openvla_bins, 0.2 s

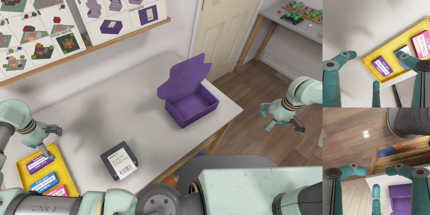R 462 68 796, -3 52 85, -99 -14 5, 44, tips 0 -30 132, 26 15 133, -26 15 132. L -461 154 747, -3 58 81, 55 69 -48, 100, tips 0 58 146, 50 -29 147, -50 -29 147. Base. Camera 1624, 2 -59 -80

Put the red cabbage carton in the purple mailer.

128 128 128 128 128 128 79 128 128 128 128 128 128 128 128 128 88 138 122 127 120 116 179 128 128 128 128 128 128 128 128 128 128 128 128
